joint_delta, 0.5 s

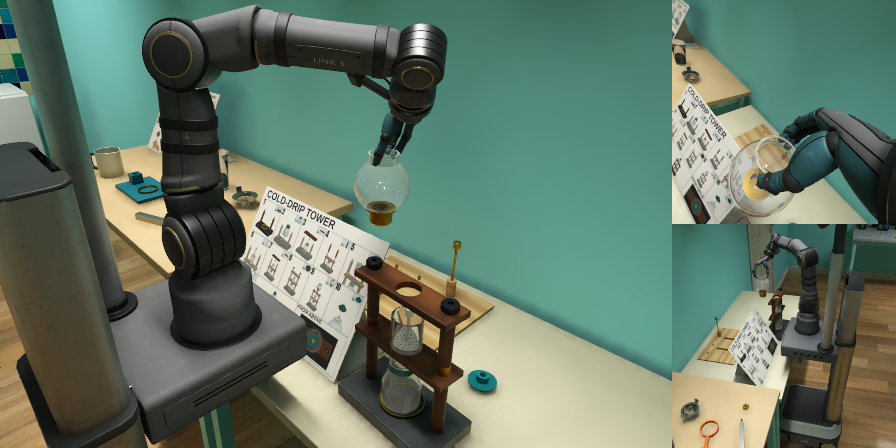R joints 86 -10 38 105 48 90 -65, 353 -98 460, -15 36 -92, 93 35 -1, 46, tips 14 8 105, 17 67 105, 3 66 105. Torso joints 569. Base. Camera -220 -625 708, 59 68 -44, 75 -66 -1

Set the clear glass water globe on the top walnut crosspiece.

R549630413449404503410486t500521497i500487498m500492498 B500500500
